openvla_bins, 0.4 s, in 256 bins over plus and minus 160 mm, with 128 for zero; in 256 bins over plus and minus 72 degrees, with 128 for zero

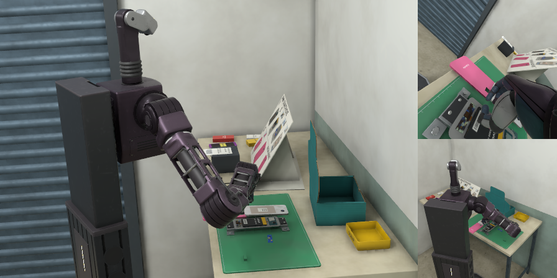R 104 240 1928, 6 95 31, -6 -31 95, 4, tips 15 27 90, 15 50 91, 5 37 62, -8 34 55, -18 33 50. Base. Camera 1681, -5 -95 -31

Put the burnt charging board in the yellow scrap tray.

123 135 115 128 128 129 16 128 128 128 128 128 128 128 128 128 128 128 128 128 128 128 128 128 128
